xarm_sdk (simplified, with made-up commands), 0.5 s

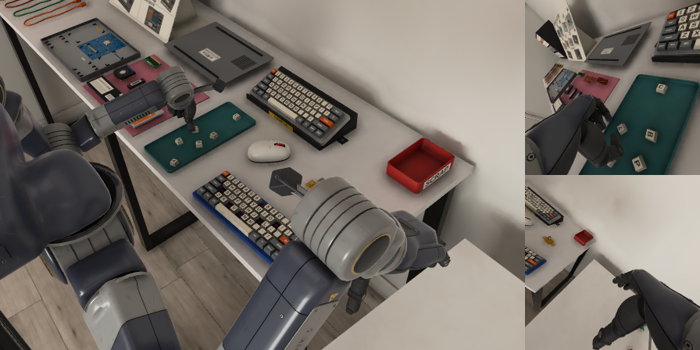R 334 -489 366, 0 0 -100, 100 0 0, 96, tips 15 -12 123, 21 106 124, 4 106 125, -13 107 122, -28 104 102. L 547 286 32, 0 -1 -100, -52 -85 0, 12, tips 18 -28 106, 17 -66 108, 6 -44 75, -10 -41 66, -21 -39 59. Base. Camera -2 -676 920, 44 55 -71, 74 -67 -5
right.set_servo_cartesian([334.2, -488.9, 366.1, -179.9, -0.1, 90.0])
right.set_gripper_position(850)
right.move_thumb(14.9, -12.0, 123.1)
right.move_index(21.1, 105.6, 124.2)
right.move_middle(3.9, 106.3, 125.3)
right.move_ring(-12.6, 106.7, 121.6)
right.move_little(-28.1, 104.4, 102.2)
left.set_servo_cartesian([547.4, 285.8, 32.2, 179.8, -0.3, -31.7])
left.set_gripper_position(103)
left.move_thumb(17.6, -28.2, 106.3)
left.move_index(17.3, -66.1, 108.2)
left.move_middle(6.4, -43.6, 74.5)
left.move_ring(-9.6, -40.7, 65.9)
left.move_little(-21.0, -39.0, 59.4)
base.move(0.0, 0.0, 0.0)

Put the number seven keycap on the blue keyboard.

right.set_servo_cartesian([333.8, -489.2, 366.1, -179.8, -0.1, 90.0])
left.set_servo_cartesian([551.3, 286.6, 21.5, 179.9, -0.2, -30.5])
left.set_gripper_position(101)
left.move_thumb(17.5, -28.1, 106.3)
left.move_index(17.3, -65.5, 107.7)
left.move_middle(6.3, -43.2, 74.3)
left.move_ring(-9.6, -40.8, 65.2)
left.move_little(-20.8, -38.9, 59.5)
